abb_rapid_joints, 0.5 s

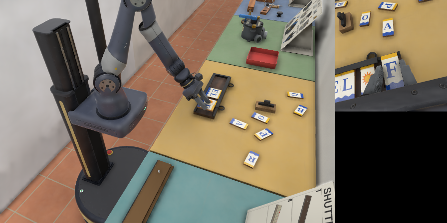R joints -31 30 121 -112 25 -41, 467 145 57, 70 -4 -71, -4 -100 1, 36. Torso joints 499. Base. Camera 635 -730 795, -28 69 -67, 93 37 -1
MoveAbsJ [-31.4,30.0,120.9,-111.7,25.2,-41.1], vmax, fine, tool0;
g_MoveTo 36.1;
Set_torso [499.3];
Set_base [0.0,0.0,0.0];

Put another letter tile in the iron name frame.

MoveAbsJ [-32.5,32.2,120.5,-114.1,26.2,-37.8], vmax, fine, tool0;
g_MoveTo 26.2;
Set_base [0.0,0.1,0.0];
